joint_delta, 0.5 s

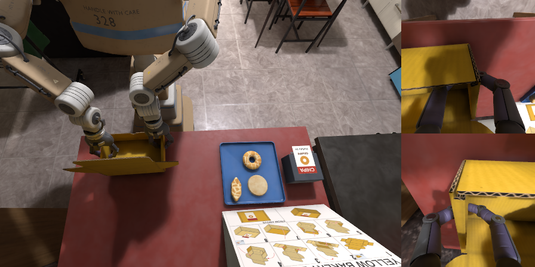R joints 95 -1 -123 71 -58 -3 73, 497 -117 39, 28 -5 -96, -3 100 -6, 3, tips 0 -15 144, 0 4 142. L joints 96 -4 -124 79 -59 -5 86, 462 99 38, 28 7 -96, -4 100 6, 3, tips 0 12 146, 0 -7 146. Torso joints 567. Base. Camera 713 211 800, -37 6 -93, 5 100 5

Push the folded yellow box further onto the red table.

R478472482382514545451497t500520490i500475484 L460479517357499530378497t500476487i500533478
